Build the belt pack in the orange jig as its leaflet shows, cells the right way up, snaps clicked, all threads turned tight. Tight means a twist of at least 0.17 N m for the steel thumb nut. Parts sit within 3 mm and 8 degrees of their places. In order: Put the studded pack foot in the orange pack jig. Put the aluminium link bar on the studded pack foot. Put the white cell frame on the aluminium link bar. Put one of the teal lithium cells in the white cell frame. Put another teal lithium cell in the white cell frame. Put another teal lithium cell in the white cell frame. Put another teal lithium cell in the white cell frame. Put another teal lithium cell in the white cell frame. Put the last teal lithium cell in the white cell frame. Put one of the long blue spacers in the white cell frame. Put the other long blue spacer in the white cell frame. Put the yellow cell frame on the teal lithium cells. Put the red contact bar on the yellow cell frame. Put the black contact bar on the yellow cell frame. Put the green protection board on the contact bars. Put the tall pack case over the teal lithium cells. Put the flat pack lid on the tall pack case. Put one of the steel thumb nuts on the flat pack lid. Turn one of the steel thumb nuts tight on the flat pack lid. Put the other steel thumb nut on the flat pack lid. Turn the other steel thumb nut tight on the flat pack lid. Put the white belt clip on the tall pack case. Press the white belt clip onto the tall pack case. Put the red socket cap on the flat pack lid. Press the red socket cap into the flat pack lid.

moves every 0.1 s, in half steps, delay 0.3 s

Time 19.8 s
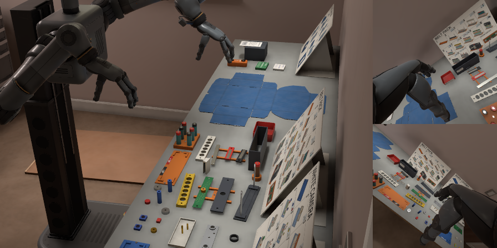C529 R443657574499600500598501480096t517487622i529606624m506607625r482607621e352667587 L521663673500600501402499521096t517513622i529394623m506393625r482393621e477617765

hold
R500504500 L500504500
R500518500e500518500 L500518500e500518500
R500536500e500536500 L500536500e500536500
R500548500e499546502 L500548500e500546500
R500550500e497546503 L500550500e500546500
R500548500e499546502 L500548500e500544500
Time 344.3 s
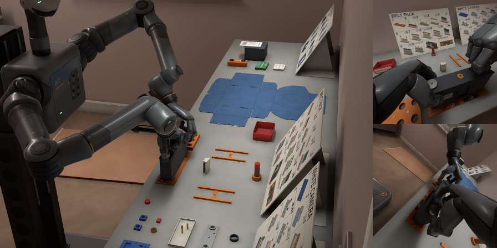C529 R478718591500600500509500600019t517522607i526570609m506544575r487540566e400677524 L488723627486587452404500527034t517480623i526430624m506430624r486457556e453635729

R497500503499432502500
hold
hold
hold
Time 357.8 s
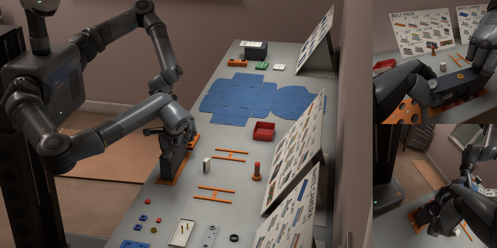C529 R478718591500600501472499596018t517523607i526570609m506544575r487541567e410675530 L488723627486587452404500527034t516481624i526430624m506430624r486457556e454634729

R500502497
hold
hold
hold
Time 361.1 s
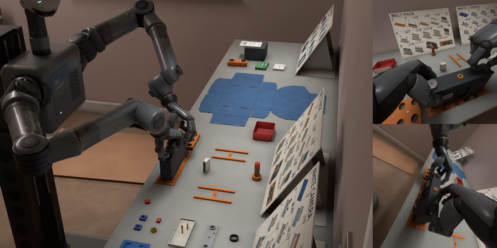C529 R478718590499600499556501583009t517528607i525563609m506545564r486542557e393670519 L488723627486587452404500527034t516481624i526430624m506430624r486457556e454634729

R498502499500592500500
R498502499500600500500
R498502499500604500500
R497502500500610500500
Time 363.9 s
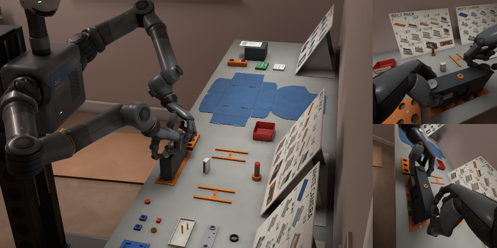C529 R477718590499600499581501558017t517523608i526570609m506543575r487540566e389670518 L488723627486586452404500527034t517481623i526430624m506430624r486457556e453635729

R499500504502404501500
R499500504502396501500
R499500504500392500500
R499500504499388502500
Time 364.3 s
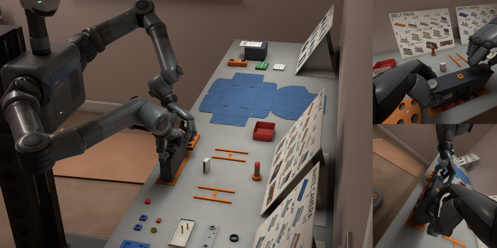C529 R478718590499600499531501595017t517523608i526570609m506543575r487540566e397670521 L488723627486586452404500527034t517481623i526430624m506430624r486457556e453635729

R497500503499404502500
R499500502499446502500
hold
hold
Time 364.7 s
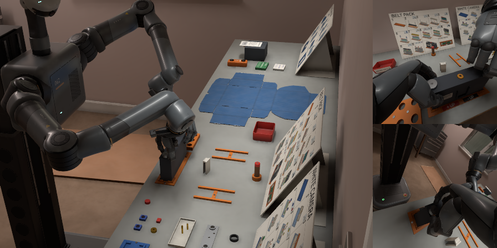C529 R478718591500600500455500589017t517523608i526570609m506543575r487540566e414674532 L488723627486586452404500527034t517481623i526430624m506430624r486457556e453635729

hold
hold
hold
Lt502468490i499515496
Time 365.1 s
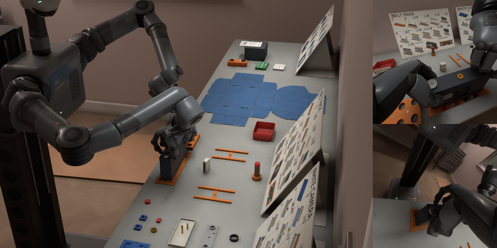C529 R477718592499600500435499576017t517523608i526570609m506543575r487540566e419674537 L488723627486586452404500527034t517481623i526430624m506430624r486457556e453635729

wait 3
R500502500t500501500i500499500
R501502498t500505500i500495500
R501502498
Ri500495500
R500502500t500502500i500495500
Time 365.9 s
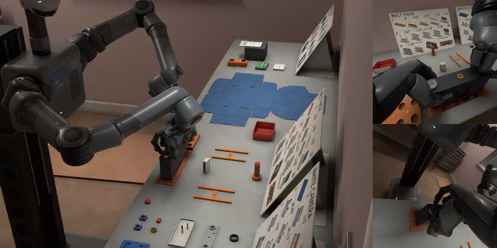C529 R477718592499600500435500576017t517523608i526569609m506543575r487540566e419674537 L488723627486586452404500527034t516481623i526430624m506430624r486457556e453635729

Ri500500499
Rt500499500i500499500
R501500498500508500500t500500499i500497499m500500499
R503500497500546500500t501503498i500494498m500500497r500500497e470496470
R504500495498588499500t501506497i500492496
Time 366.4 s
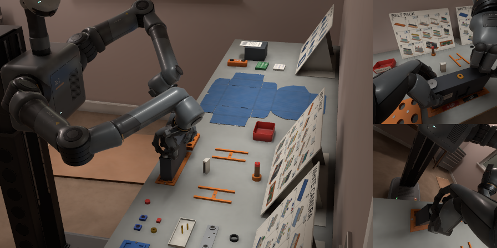C529 R477718592499600500435500576010t517528608i525564609m506543575r487540566e419674537 L488723627486586452404500527034t516481623i526430624m506430624r486457556e454635729

R502500494501608498500m500500497r500500497
R504500493501610498500t500506499i499492497m500500497r500500497
R502500494501604498500t501506499m500500497r500500497e421476451
R502500494501598498500m500500497r500500497
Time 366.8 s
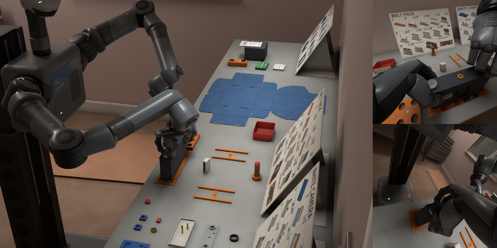C529 R478718591499600499463501593009t517528607i525563609m506544573r487540564e412674531 L488723627486586452404500527034t516481623i526430624m506430624r486457556e453635729

R501500493501592498500t501506498m500500497r500500497
R499500494501586498500m500500497
R499500494500584500500m500500497r500501498
R498500496500584500500
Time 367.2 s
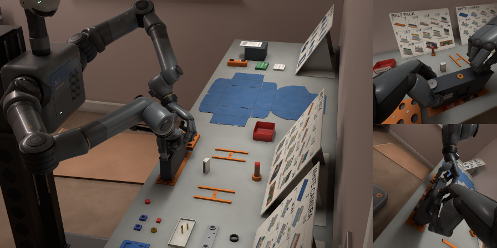C529 R478718591499600499537501593008t517528607i525563609m506544569r487540561e396670521 L488723627486586452404500527034t516481623i526430624m506430624r486457556e454635729

R498500496501586498500i499492496m500501498r500501498
R500500497501590498500
R498500499500596500500
R498500499500602500500m500501499r500501499 L500504500
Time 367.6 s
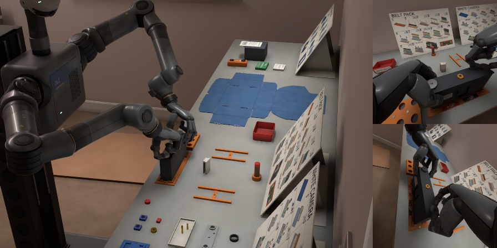C529 R478718590499600499585502553008t517528607i525563609m506544565r487541558e389669518 L488723627486586452404500527034t516481623i526430624m506430624r486457556e453635729

R498500499498608499500
R497500500498604499500t501505498i499494497r500501500
R500500500500568500500t501502499i500498499m500499500r500500501
Rt500499500i500501500m500499501r500499501
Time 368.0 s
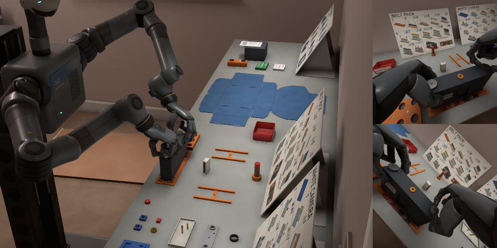C529 R477718589499600500599501485009t516528607i525562609m506545564r487542557e395677522 L488723627486586452404500527034t516481623i526430624m506430624r486457556e453635729

R501500498499504502500i500502500r500499500
Rt500498500i500502500
Rt500497500i500503500
Rt500494501i500506500m500500501r500500502
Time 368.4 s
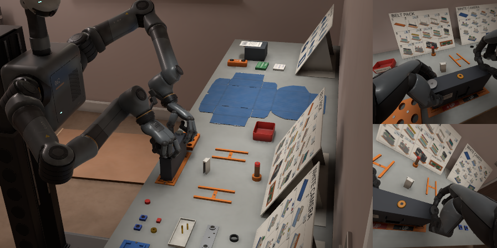C529 R476718589500600500580500440009t516528608i525563609m506545564r487542557e405684529 L488723627486586452404500527034t516481623i526430624m506430624r486457556e453635729

Rt501494501m500499505r500499505
Rt501497500m500499507r500499505
Rt501501499m500499507r500499506
Rm500500505r500500505
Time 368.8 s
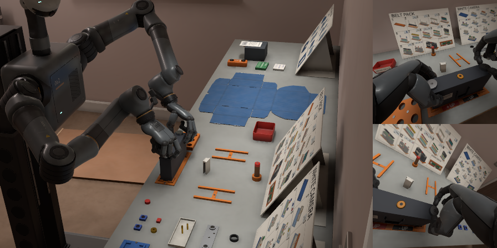C529 R476718589499600500580500439015t516524608i526567609m506544565r487542557e406684530 L488723627486586452404500527034t516481623i526430624m506430624r486457556e453635729

R502498501m500501503r500500504
R502498501500492500500m500501502e495492493
R503498500500454500500r500500501e466474469
R504500498500412500500
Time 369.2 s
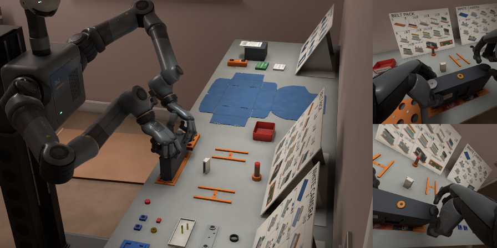C529 R476718589499600500580500440018t517522608i526570609m506543573r487540564e406684530 L488723627486586452404500527034t516481623i526430624m506430624r486457556e453635729

R503500497500394500500
R501500498502394501500
R504500501503400500500e452454473
R505500504501406498500
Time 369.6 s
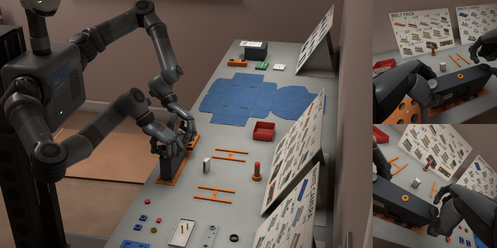C529 R477718590499600499591501459018t517523607i526570609m506544574r487540566e399680524 L488723627486586451404500527034t516481623i526430624m506430624r486457556e453635729

R503498503501412498500
R503498500503414500500
R504498501502416501500
R503500503502416501500
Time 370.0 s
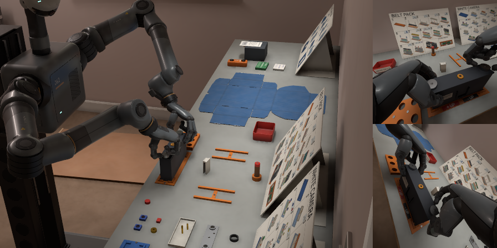C529 R478718590499600499591501540018t517523607i526570609m506544575r487540566e389671518 L488723627486586452404500527034t516481623i526430624m506430624r486457556e454634729

R501500506502412501500
R499500504500406500500
R499500504500398500500
R499500504500394500500
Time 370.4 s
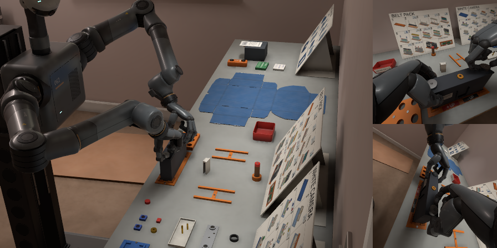C529 R478718590499600499551501586018t517523607i526570609m506544575r487540566e394668520 L488723627486586452404500527034t516481623i526430624m506430624r486457556e454634729

R499500504499390502500
R497502503499396502500
R497502503499432502500
hold
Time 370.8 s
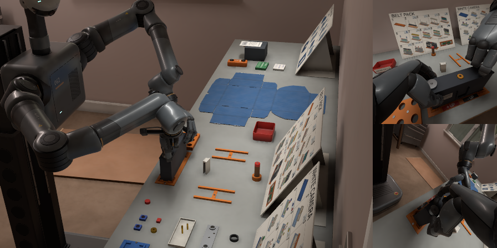C529 R478718591500600500480500598018t517523607i526570609m506544575r487540566e408672528 L488723627486586452404500527034t516481623i526430624m506430624r486457556e454634729

R500500497
hold
hold
hold
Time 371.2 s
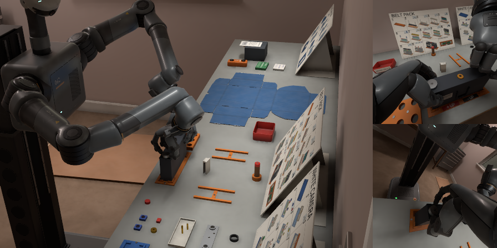C529 R477718592499600500435499576018t517523607i526570609m506544575r487540566e418673536 L488723627486586452404500527034t516481623i526430624m506430624r486457556e454634729

Rt500505500i499495499
R500502500
Ri499495500
Ri499495500
Rt500499500i500500501
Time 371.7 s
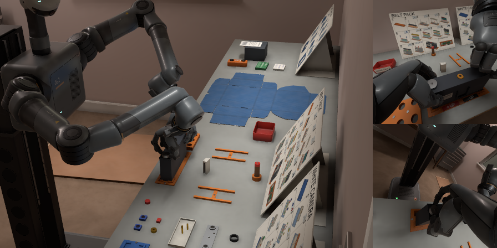C529 R477718591499600500435500576017t517523607i526569609m506544575r487540566e418673536 L488723627486586452404500527034t516481623i526430624m506430624r486457556e454634729

Rt500500499i500498498
Rt501503498i500496497m500500497r500500497
Rt501505498i500493497
Rm500500497r500500497
R503500500t500506499i499492498m500500497r500500497
Rm500500497r500500497
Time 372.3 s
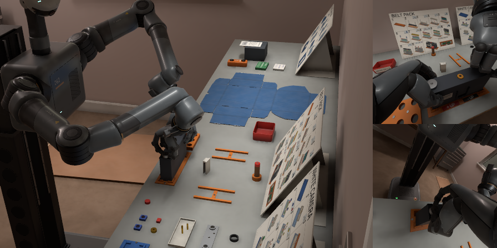C529 R477718592499600500435500576010t517527607i526564608m506544573r487540565e418673536 L488723627486586452404500527034t516481623i526430624m506430624r486457556e454634729

Rm500500497r500500497
Rt501506498m500500497r500500497
Ri499492496m500500497
R504502498500524500500m500500497r500501498e484498484
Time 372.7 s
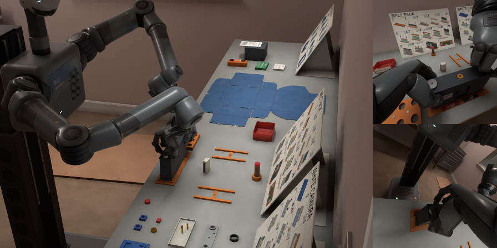C529 R477718592499600500435500576009t517528607i525563609m506544569r487541561e419673536 L488723627486586452404500527034t516481623i526430624m506430624r486457556e454634729

R505502497500568500500
R504502495500600500500m500501498r500501498e432492441
R502502494501610498500
R502502494501608498500
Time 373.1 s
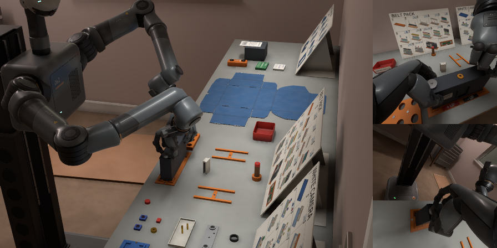C529 R478718592499600499446500584009t517528607i525563609m506544566r487541558e417673535 L488723627486586452404500527034t516481623i526430624m506430624r486457556e454634729

R504500495501602498500
R502500494501594498500
R501502496501588498500
R500502497501584498500
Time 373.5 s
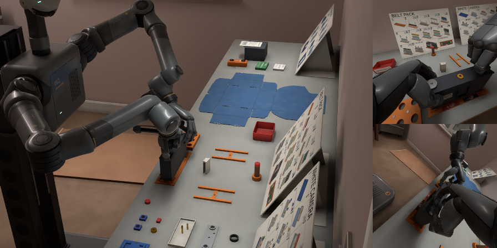C529 R478718591499600499521501598009t516529607i525563609m506545564r487542557e402671523 L488723627486586452404500527034t516481623i526430624m506430624r486457556e453635729

R500500497503584500500
R500500497503584500500 Lt504468491
R498502499500588500500
R498502499500594500500
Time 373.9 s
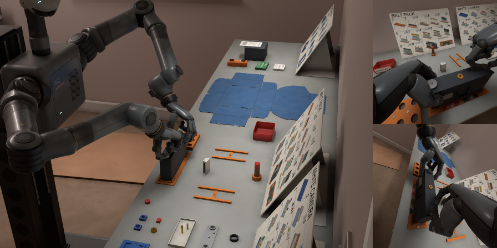C529 R478718590499600499576501565009t516529607i525562608m506545564r487542556e391667518 L488723627486586452404500527034t516481623i526430624m506430624r486457556e454635729

R498502499500600500500e545538524
R500502500500606500500
R499502502498610499500
R499502502498588499500t502503499i500497499r500501500
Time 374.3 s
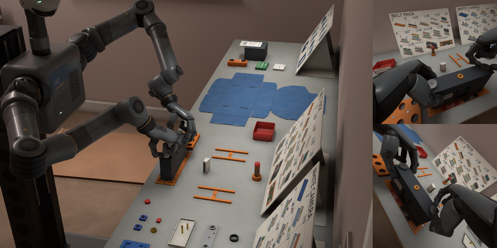C529 R477718589499600500600501505009t516529607i525562608m506545564r487542556e391673519 L488723627486586452404500527034t517481623i526430624m506430624r486457556e453635729

R502500501497544500500t501500500i500501500r500500501
R503500500499512502500t501499500r500499500
Rt501498500i500502500r500499500
R503502500t501497500i500502500
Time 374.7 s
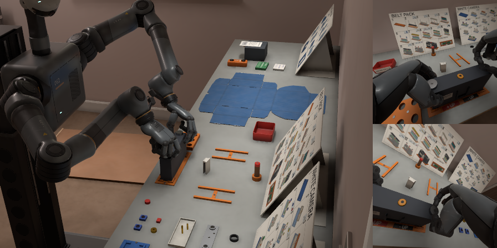C529 R476718589500600500581500441009t515529607i525562609m506545564r486542556e404682528 L488723627486586452404500527034t517481623i526430624m506430624r486457556e454634729

Rt500497500i500503500
Rt501495500i500505500m500499504r500499504
Rt502495500m500500506r500499505
Rt502497500i500503500m500500506r500499506
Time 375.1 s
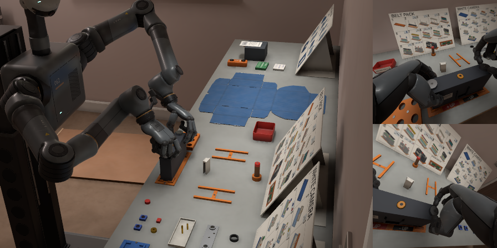C529 R477718589500600500580500440013t515526607i526565609m506545564r487541557e406682529 L488723627486586452404500527034t517481624i526430624m506430624r486457556e454634729

Rt501500500i500502500m500500506r500500506
Rm500499505
R500498500r500500503
R501498498500476500500e483482483
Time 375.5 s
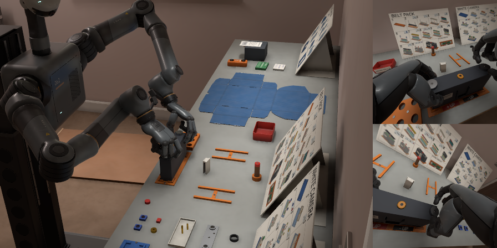C529 R477718589500600500580500440020t517521607i526569609m506545569r487540561e406682529 L488723627486586452404500527034t517481624i526430624m506430624r486457556e453634729

R503500500500432500500m500500501r500500501
R504500498500402500500
R501500498500392500500
R503498500500396500500
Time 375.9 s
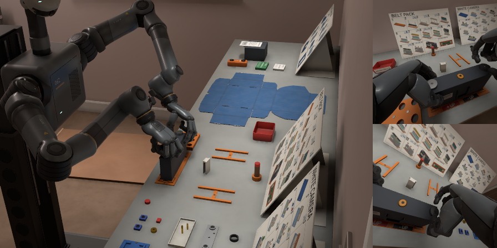C529 R477718590499600500587500451019t517522607i526570609m506544574r487540566e405681528 L488723627486586452404500527034t517481624i526430624m506431624r486457556e453634729

R504500501502402501500
R504500501503408500500
R504498501503414500500
R504498501501418498500
